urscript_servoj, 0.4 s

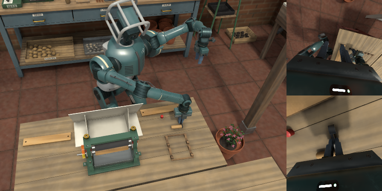R joints 97 -9 -124 58 -64 64 -86, 510 63 15, 0 1 -100, 58 82 1, 7. L joints 129 66 -99 106 -67 111 -76, 377 330 314, 0 0 -100, 87 -49 0, 38. Torso joints 346. Base. Camera 1053 -898 1372, -47 50 -73, 69 72 5
servoj([1.6864, -0.1544, -2.1708, 1.0202, -1.1146, 1.1187, -1.4941]) # right
rq_move(238) # right
servoj([2.2458, 1.1602, -1.7207, 1.8579, -1.1665, 1.9438, -1.3337]) # left
rq_move(167) # left
set_torso([0.346])
set_base([0.000, 0.000, 0.0000])

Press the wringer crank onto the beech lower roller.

servoj([1.7239, -0.1420, -2.1516, 1.0450, -1.1040, 1.1426, -1.4882]) # right
rq_move(254) # right
servoj([2.2465, 1.1609, -1.7203, 1.8594, -1.1660, 1.9441, -1.3328]) # left
